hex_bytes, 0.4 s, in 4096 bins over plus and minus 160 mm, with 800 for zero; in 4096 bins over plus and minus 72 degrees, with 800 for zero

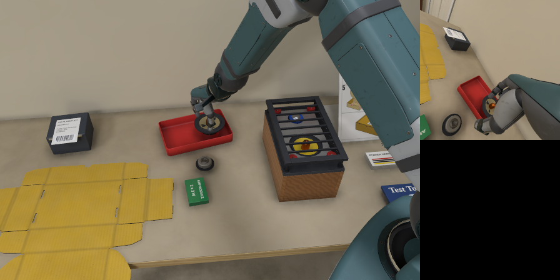R -39 666 778, 0 100 0, -52 0 86, 36, tips 15 12 124, 15 81 125, 7 44 74. Base. Camera 839, -2 69 72, 100 3 0

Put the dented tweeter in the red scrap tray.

888735C387F77FB7E8A04800800800800800800800800800800800800
